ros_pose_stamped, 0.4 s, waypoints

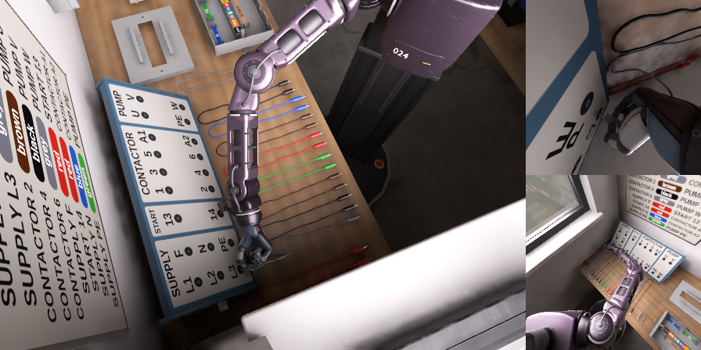R 697 -142 79, 99 12 -3, -12 79 -61, 0, tips 14 31 90, 15 49 92, 5 38 53, -8 37 46, -18 35 43. Base. Camera 760 -109 958, -32 -11 -94, -43 90 4
pose: {position: {x: 0.6966, y: -0.1421, z: 0.0787}, orientation: {x: -0.271, y: 0.666, z: -0.182, w: 0.671}}
gripper: {position: 0.0001}
thumb: {thumb_x: 0.0135, thumb_y: 0.0308, thumb_z: 0.0899}
index: {index_x: 0.0152, index_y: 0.0494, index_z: 0.0916}
middle: {middle_x: 0.0053, middle_y: 0.0376, middle_z: 0.0527}
ring: {ring_x: -0.0083, ring_y: 0.0367, ring_z: 0.0464}
little: {little_x: -0.0183, little_y: 0.0348, little_z: 0.0428}
base: {forward: 0.0000, left: 0.0000, turn_left: 0.000}

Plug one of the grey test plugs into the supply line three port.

pose: {position: {x: 0.6987, y: -0.1506, z: 0.0716}, orientation: {x: -0.265, y: 0.686, z: -0.189, w: 0.651}}
gripper: {position: 0.0000}
thumb: {thumb_x: 0.0203, thumb_y: 0.0563, thumb_z: 0.0700}
index: {index_x: 0.0212, index_y: 0.0261, index_z: 0.0716}
middle: {middle_x: 0.0053, middle_y: 0.0376, middle_z: 0.0528}
ring: {ring_x: -0.0086, ring_y: 0.0365, ring_z: 0.0463}
little: {little_x: -0.0179, little_y: 0.0354, little_z: 0.0424}
